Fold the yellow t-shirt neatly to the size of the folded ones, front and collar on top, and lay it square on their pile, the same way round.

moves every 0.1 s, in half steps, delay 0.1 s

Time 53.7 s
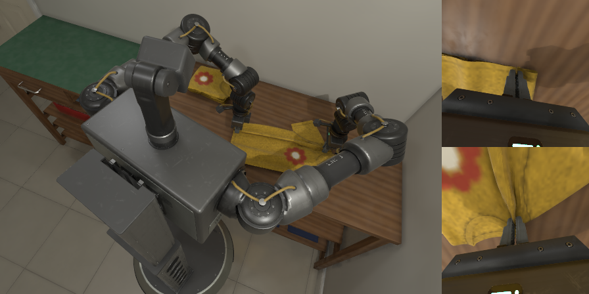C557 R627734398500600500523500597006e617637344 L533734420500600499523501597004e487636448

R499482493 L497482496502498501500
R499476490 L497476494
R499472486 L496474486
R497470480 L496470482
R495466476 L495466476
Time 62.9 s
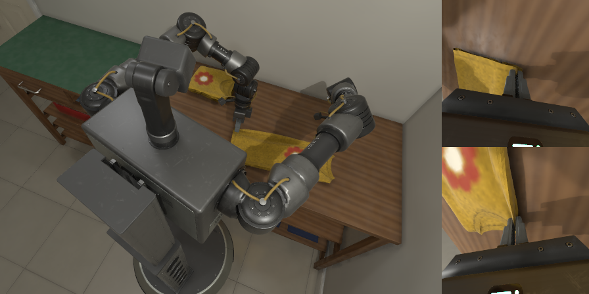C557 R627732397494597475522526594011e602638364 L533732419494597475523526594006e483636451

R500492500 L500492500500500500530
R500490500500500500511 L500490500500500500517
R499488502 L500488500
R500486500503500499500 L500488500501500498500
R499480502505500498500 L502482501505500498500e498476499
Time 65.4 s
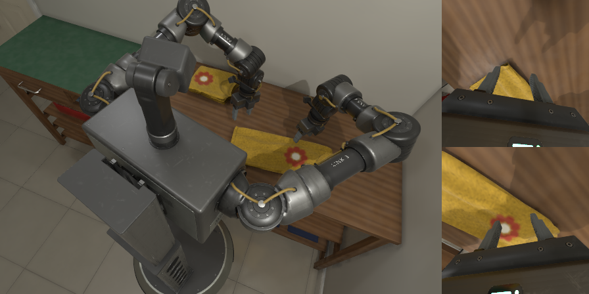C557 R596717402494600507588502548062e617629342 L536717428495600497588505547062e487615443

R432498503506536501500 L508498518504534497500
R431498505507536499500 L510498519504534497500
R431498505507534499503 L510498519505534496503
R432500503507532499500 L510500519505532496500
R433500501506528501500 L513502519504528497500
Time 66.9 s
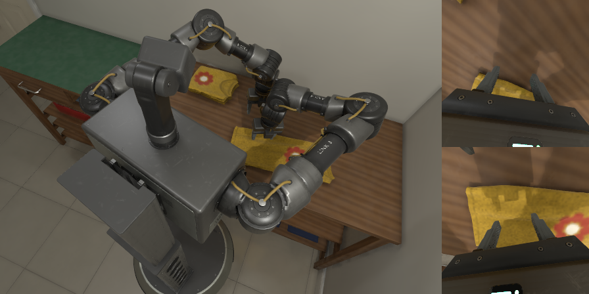C557 R557720402499598517600500506065e605631360 L554720436499600503600501506065e498623435

hold
hold
hold
B500500495
B500500483
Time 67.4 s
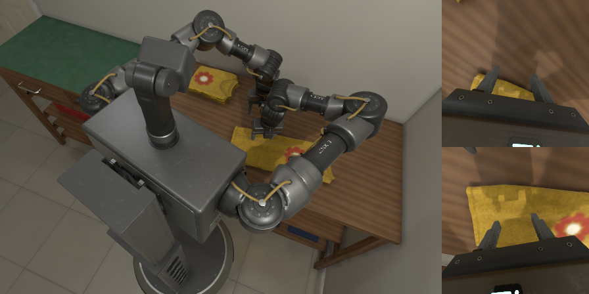C557 R557720402499598517600500506065e605631360 L555720435499600503600500505065e499623434

B500500465
R502500497 B500500449
R503500495 L505498496 B500500440
L503498495500502500500 B500500438
R501498498500502500500 B500500442
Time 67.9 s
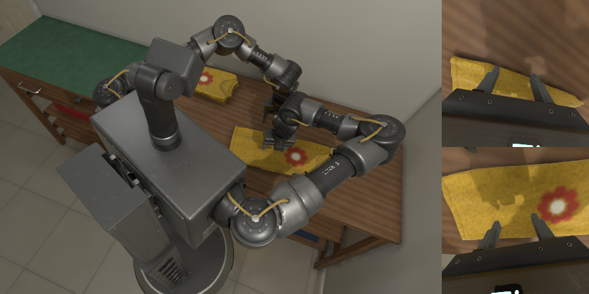C557 R569720386502598517599500490065e609631341 L572720420500600503599500489065e514623429

L497500501 B500500452
B500500466
R498500503 L498500503 B500500485
R497500505500498500500 L497500505500498500500
hold
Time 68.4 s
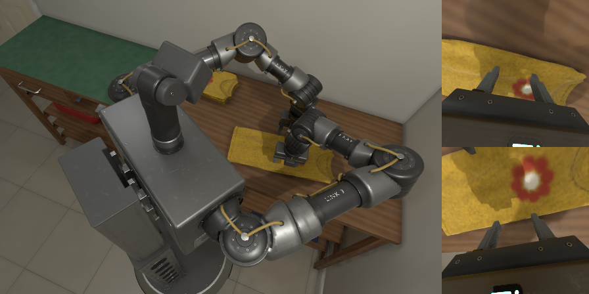C557 R576720373504598517597500476065e610631319 L584720406500600503597500476065e530623422

hold
hold
hold
R500504500 L500504500
R499508502 L498508503
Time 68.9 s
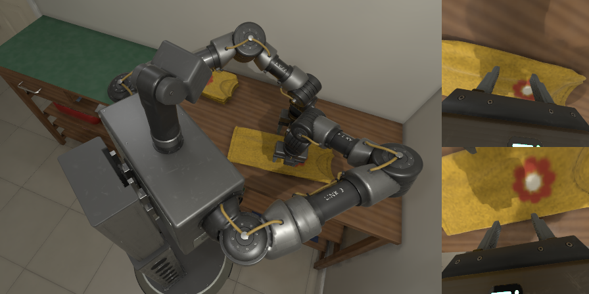C557 R576720374504598517597500477065e610631320 L584720407500600503597500477065e529623422

R498514503 L498514503
R498522503500500500504 L498522503500500500504
R498528503 L498528503
R498530503500500500505 L498532503500500500505
R498530503 L500530504
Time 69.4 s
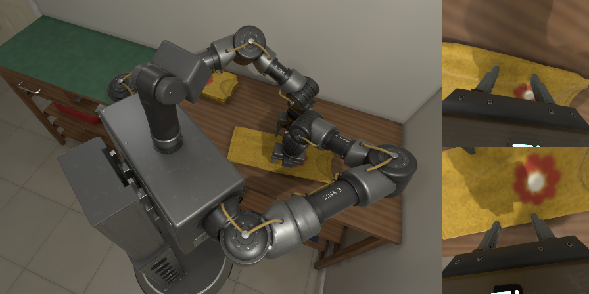C557 R576725374504598517597500477065e610634321 L583725407500600503597501477070e530626422

R499530502 L499530502
R498528499 L500528500
R498526499 L500526500
R500520500 L500520500e501526507
R500514500 L500512500
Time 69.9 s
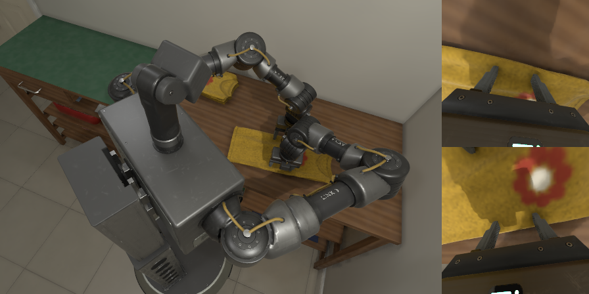C557 R575732375504598517597500477070e610640322 L583732408500600503597500477070e531632423

hold
L500502500
hold
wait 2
R500502500 L500502500
R500504500 L500506500
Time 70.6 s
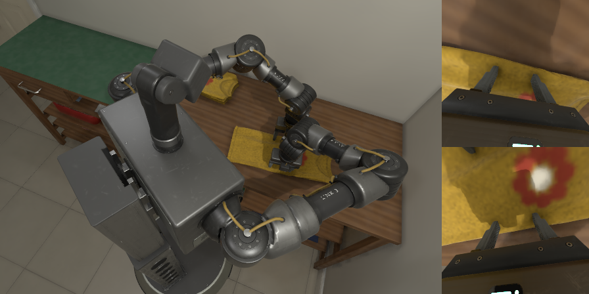C557 R575733375504598517597500477070e610641322 L583733408500600503597500477070e531634423

R500506500
hold
L499506502
hold
hold
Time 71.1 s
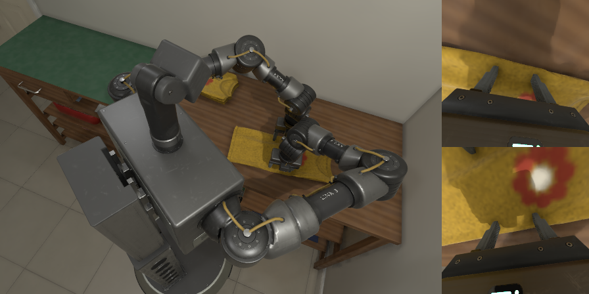C557 R575733375504598517597500477070e610642322 L583734408501600503597500477070e531635423

L500506500
R500506500
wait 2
R500504500500500500492 L500506500500500500492
hold
L499508502
R502506501
R502506501499500502492 L499508502500500500490
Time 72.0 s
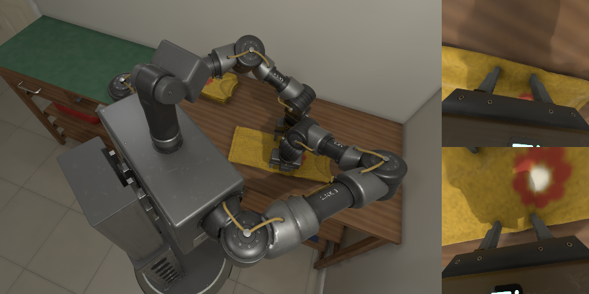C557 R575733375504598517597500477062e610642322 L583734408501600503597500477062e531635423

hold
R500506500500500500500
hold
R500506500500500500490 L500508500502500501493
R500506500500500500490
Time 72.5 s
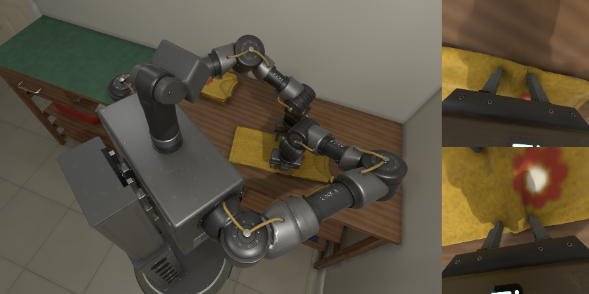C557 R575733375504598517597500477045e610642322 L583734408501600503597500477046e531635423

hold
hold
R502506501499500502493 L500508500499500502492
hold
hold
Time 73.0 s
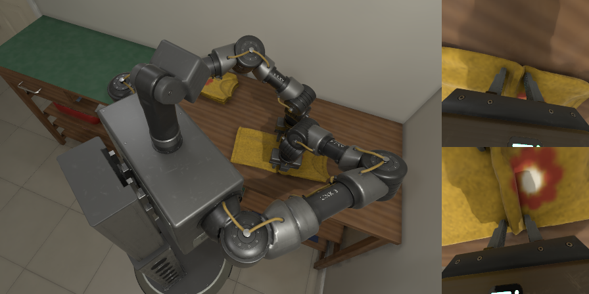C557 R575733375504598517597500477038e610642322 L583734408501600504597500477039e531635423

L499508502500500500500
R500506500500500500492 L499508502500500500490
L499508502500500500490
hold
hold
R500506500500500500492 L500508500500500500493
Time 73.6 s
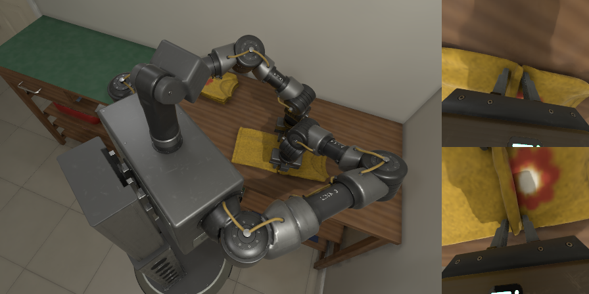C557 R575733375504598517597500477030e610642322 L583734408501600503597500477029e531635423

hold
hold
hold
R500506500499500502490 L500508500499500502490
L500508500499500502490
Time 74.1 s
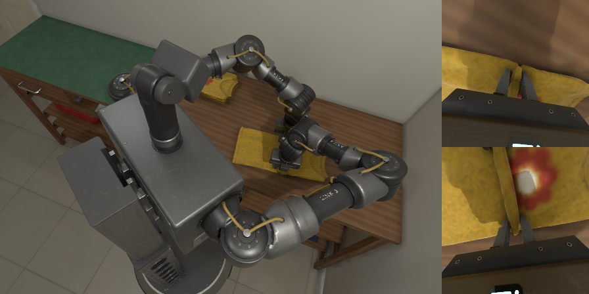C557 R575733375504598517597500477016e610642322 L583734408501600503597499477016e531635423

R502506501500500500494 L497508501500500500494
hold
hold
hold
hold
L500508500501500503500
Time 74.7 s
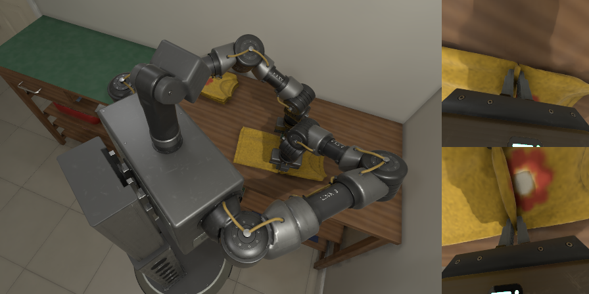C557 R575733375504598518597500477009e610642322 L583734408502600503597499477009e530635424

hold
hold
hold
hold
L499510502
hold
L499508502
hold
hold
hold
hold
hold
hold
hold
hold
hold
hold
hold
R500508500
hold
R500506500
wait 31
R502504501 L499506502
R502500501 L499502502
R502492501497500501500 L499494502
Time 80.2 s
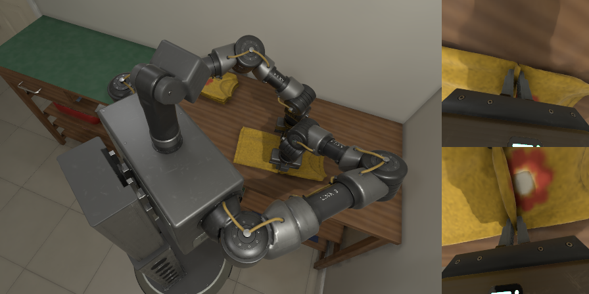C557 R575733375504598518597500477009e610642322 L583734408501600503597500477009e531635423

R500484500 L499484502
R499472502 L499472502
R498464499 L497462501
R500456500 L498456499
R500450500502500501500 L500450500503500499500
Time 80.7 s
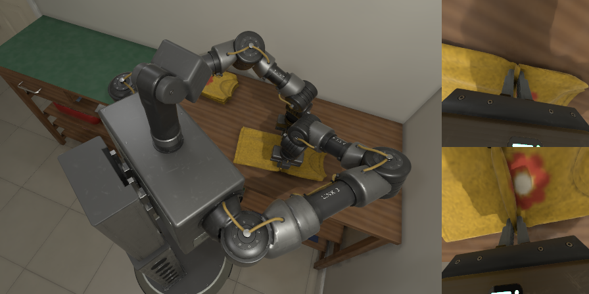C557 R575728375504599516597500477008e610638322 L583729408501600503597500477008e530631424

R500446500 L502446501
R501444498502500501500 L501444498501500498500
R500444500502500501500 L501444498501500498500
R502444501502500501500 L503442499
R503442499502500501500e495452484 L502442501503500499500
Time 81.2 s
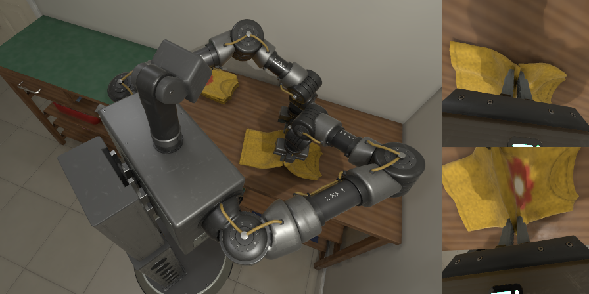C557 R576715375503598518597501477008e611629319 L583716408502600505597499477008e528622424

R504444497502500501500e492440482 L500444500503500499500
R501442498503500502500e489434478 L501442498504500497500
R502440501503500502500e493444475 L503440499502498497500
R503434499505500503500e494452469 L503436499503498495500
R504432500505500503500 L505432498505500496500
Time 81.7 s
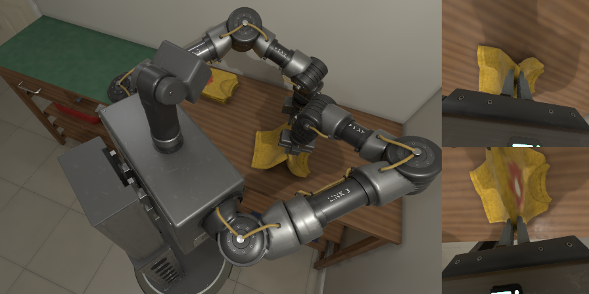C557 R576701375502598520597503477008e609615314 L584701408504600507597498477008e525613423

R505434498505500503500 L505432498505500496500
R505436498503500502500 L505436498505500496500
R506444497503500502500 L505444498505500496500
R505452498503502502500 L505454498505500496500e489466482
R507466499503506502500 L508466498503506495500
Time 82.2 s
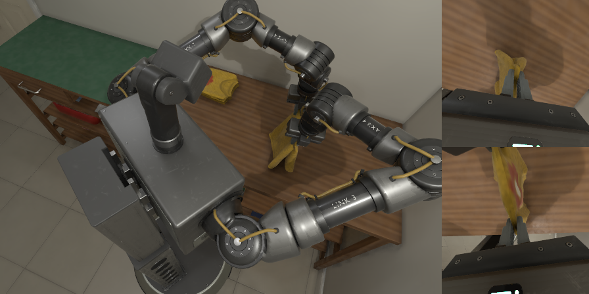C557 R578685374500597524597506477008e608606306 L585685408508599511597495477008e522603420

R509478500504512500500 L511478497501510494500
R511484501505518498500 L514484499500516491500
R513486505505520498500 L516488500499518490500
R515486506505522498500 L521488500499520490500
R514488508504522497500 L523488499500520488500
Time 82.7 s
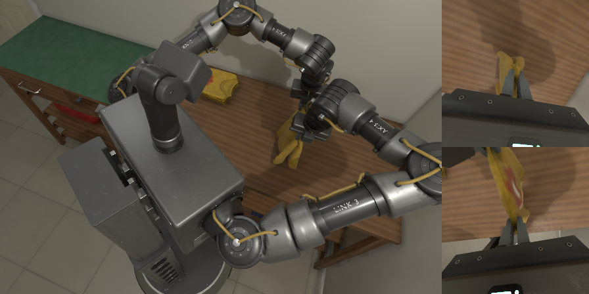C557 R580679375503596528594507467008e607603303 L588679407515598511594489468008e520598420

R516488509504522497500 L527488501500520488500
R516490512504522497500 L530488501499520490500
R520490514506522497500e487478502 L534488505500520491500
R519490515506522497500e482468504 L536490505500520491500
R521490516505522498500e483474506 L539492504500520488500
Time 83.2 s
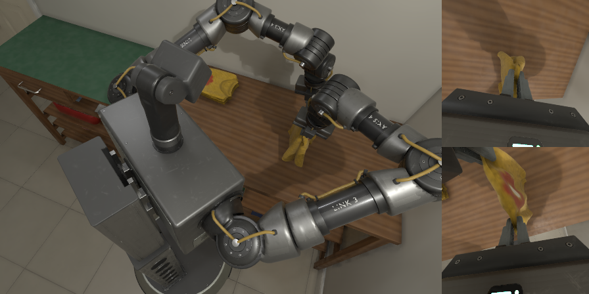C557 R584676377510595530586507450008e606600303 L595676408525597507586481452008e519598421

R520490518504522497500 L540492502500520488500
R522492522504522497500 L543492506500520488500
R524492523505520496500 L547492506499520490500
R526494524506522497500 L549494507499520490500
R526494524505522498500 L553494504501520489500
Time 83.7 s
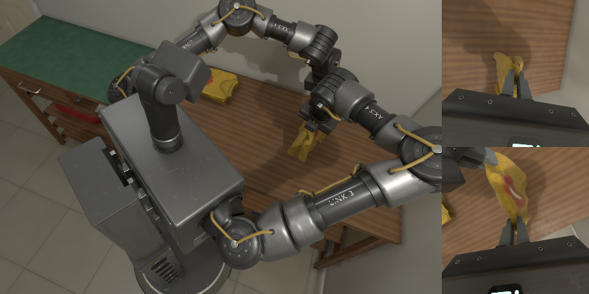C557 R590674383519593532575507434008e602596307 L607674409535594501573473437008e521601420

R527496525505522498500 L554494505501520489500
R528496527504522497500e484488523 L556494506499520490500
R527496529504522497500e477478524 L557496509499518490500
R527494529505520496500e479482525 L555496508500518488500
R525496525505518496500e487494523 L552498506500516491500
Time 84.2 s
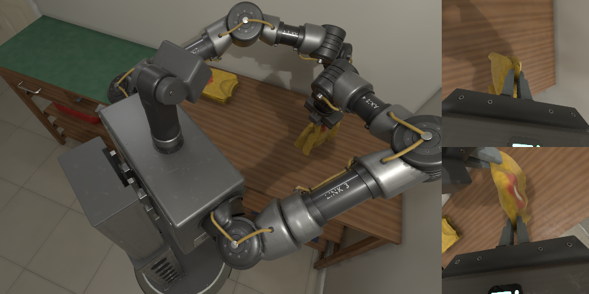C557 R597673389525592531562509422008e600595312 L619673410541591495561468427008e526606416

R522498522504516497500 L547498506500516491500
R518500517503512499500 L539500504499512493500
R514498515503510499500 L531498506501508494500
R509498512503508499500 L521498503500506496500
L511498501
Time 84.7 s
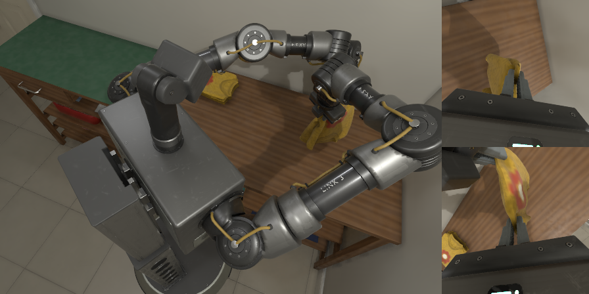C557 R602673394530590530552510415008e597594317 L630673412546588489550465421008e532615408

R502498501501502498500 L504498500
L503498499501500498500
hold
L500500500
hold
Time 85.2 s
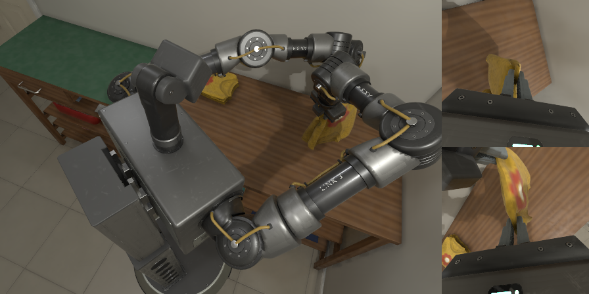C557 R603672395532590530550511414008e597595317 L632673412547588489548464420008e533617407

hold
hold
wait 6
R500500500499500502500
R498500499498500503500 L500500500499502502500
R497500501496498507500
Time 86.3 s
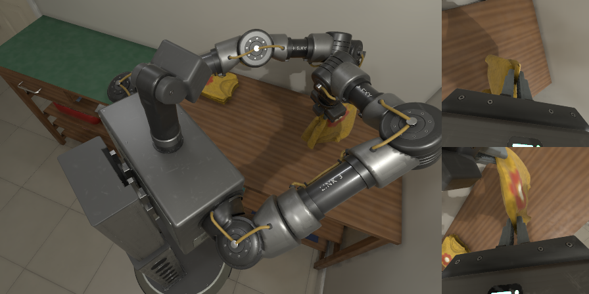C557 R603672395531590529550511414008e597595317 L632672412547588489548464420008e533617407

R499498502496498511500 L500498500499502502500
R500498500494498515500 L500498500497502501500
R498498499493498517500 L500498500496502503500
R498500499491498516500
R498500499493498517500 L502498501496502503500
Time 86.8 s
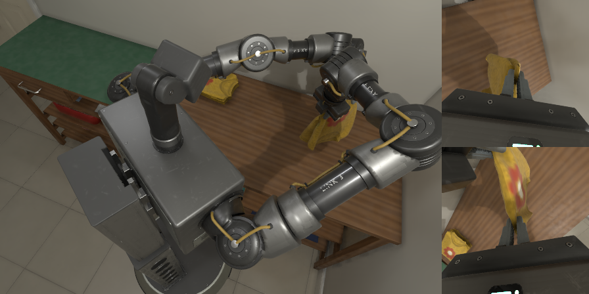C557 R602672395520595525551512415008e598596317 L632672412545588486547464420008e534619405

R498500499493498517500 L502498501496502503500
R498498499493498517500 L500498500496502503500e505514496
R498498499492498514500 L501498498498502503500e502506501
R498496499495498513500 Le501504503
R497498501497498510500 L499500502499500502500
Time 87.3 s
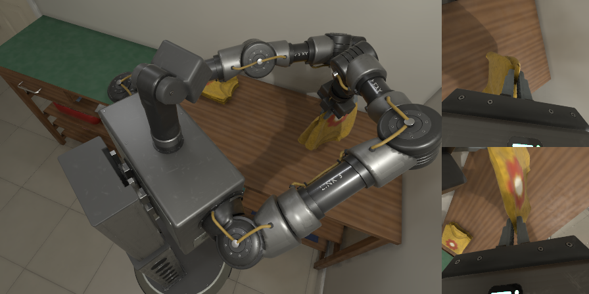C557 R602672394507598520550513415008e598597319 L632672412542589484547463420008e535622404

R500498500497500505500
hold
hold
R498500499500500500500
hold
hold
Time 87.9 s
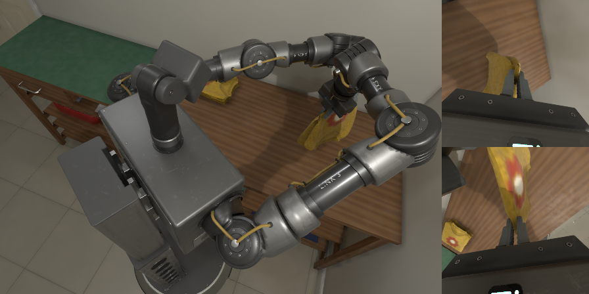C557 R602672394504598518550514415008e598598320 L632672412542589483547463420008e535623404

hold
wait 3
R498500499501500498500 L497498498e494482510
R495500497503500495500 L493498496e489472515
R490498494505502491500 L488498493499500497500e486466520
R486498492506502490500 L485498489e485466519
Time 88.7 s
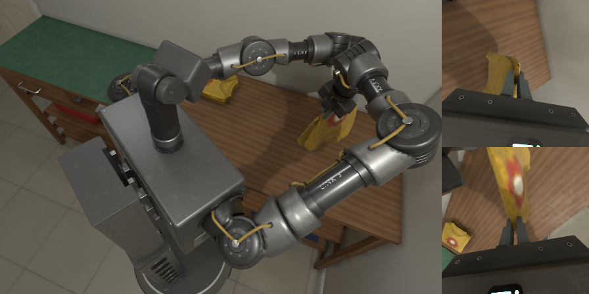C557 R602672394505598519550514415008e598597320 L632672412542589483547463420008e534620406

R489498491508502491500 L485496489501500498500
R491500492507502492500 L489498491
hold
hold
hold
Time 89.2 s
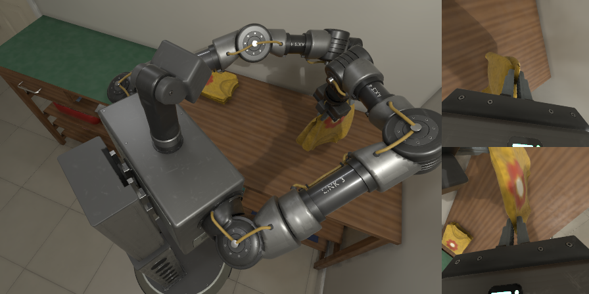C557 R600672392512596524550515415008e599597316 L629672410543589483547462420008e531614409

hold
hold
hold
hold
hold
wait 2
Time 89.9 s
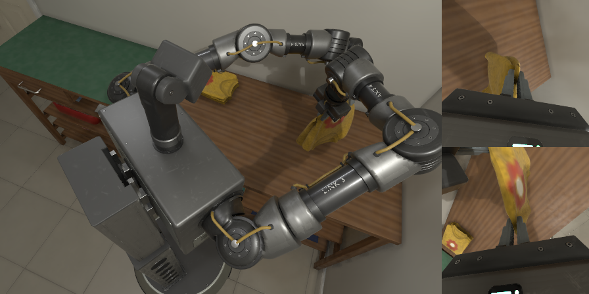C557 R600672393512596523550514415008e599597316 L629672410543589483547462420008e531614409

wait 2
B500500506
B500500517
B500500531
R497500505 L496498507 B500500543
R494500506 B500500553
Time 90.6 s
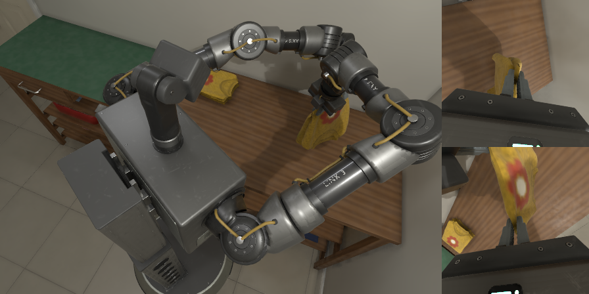C557 R595672400510596524555515418008e599597322 L623672419544589486552463423008e527614412

R495498504 L495498504 B500500562
R496498503 B500500568
L497498501 B500500574
R497498501500498500500 B500500577
B500500576
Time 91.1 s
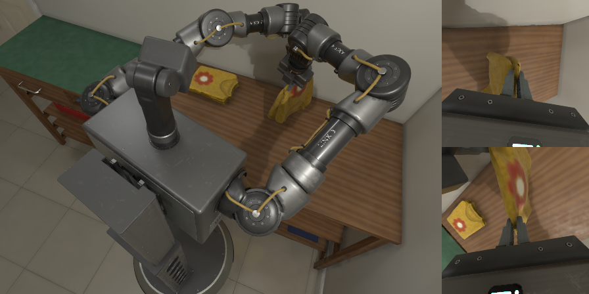C557 R571672429504596526574514434008e595597353 L594672455546589498569462438008e504614423

B500500576
B500500572
B500500565
R502500497 B500500558
B500500548
